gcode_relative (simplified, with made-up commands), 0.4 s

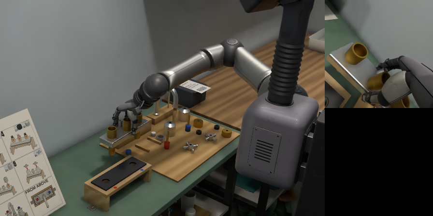R 522 -47 157, 0 0 -100, 99 -12 0, 50, tips 12 8 105, 20 71 105, 5 71 105, -8 36 47. Base. Camera -210 1127 928, 41 -79 -45, -87 -49 7

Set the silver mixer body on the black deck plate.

G91 G1 X-32.3 Y66.8 Z-6.2 A0.4 B-0.1 C-0.1 S35.3
